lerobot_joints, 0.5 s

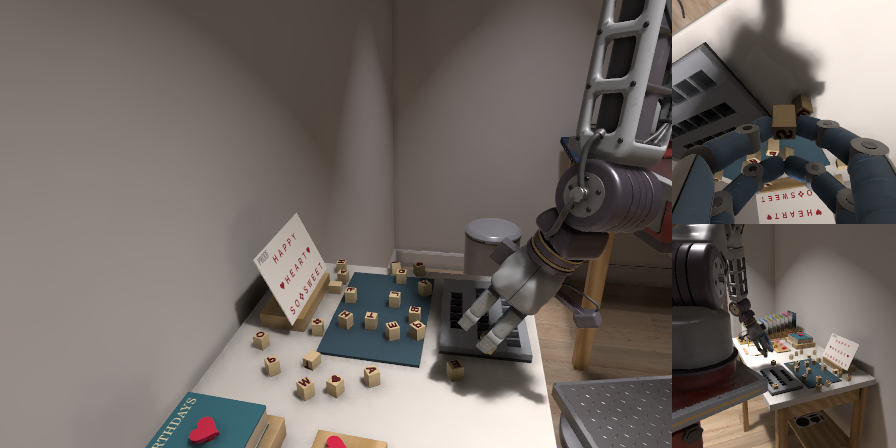R joints -51 54 109 -62 34 60, 607 322 84, 38 -32 -87, 66 75 1, 13, tips 18 -14 146, 18 15 146, -18 6 143, -18 -7 143. Torso joints 553. Base. Camera 800 862 491, 0 -92 -40, -100 3 -6
{"j1.pos": -51.4, "j2.pos": 54.1, "j3.pos": 109.0, "j4.pos": -62.0, "j5.pos": 34.3, "j6.pos": 60.0, "grip.pos": 10, "thumb_x.pos": 18.3, "thumb_y.pos": -13.8, "thumb_z.pos": 146.4, "index_x.pos": 18.4, "index_y.pos": 15.3, "index_z.pos": 146.1, "middle_x.pos": -18.4, "middle_y.pos": 6.3, "middle_z.pos": 143.3, "ring_x.pos": -18.4, "ring_y.pos": -6.5, "ring_z.pos": 143.4, "t1.pos": 552.7, "forward.pos": 0.0, "left.pos": 0.0, "turn_left.pos": 0.0}

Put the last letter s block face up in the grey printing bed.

{"j1.pos": -43.4, "j2.pos": 52.8, "j3.pos": 116.1, "j4.pos": -33.7, "j5.pos": 38.4, "j6.pos": 77.9, "grip.pos": 0, "thumb_x.pos": 18.3, "thumb_y.pos": -4.1, "thumb_z.pos": 142.5, "index_x.pos": 18.4, "index_y.pos": 3.0, "index_z.pos": 141.3, "middle_x.pos": -18.4, "middle_y.pos": 2.6, "middle_z.pos": 141.0, "ring_x.pos": -18.4, "ring_y.pos": -2.9, "ring_z.pos": 141.0, "t1.pos": 552.6, "forward.pos": -0.2, "left.pos": 0.1, "turn_left.pos": 0.0}
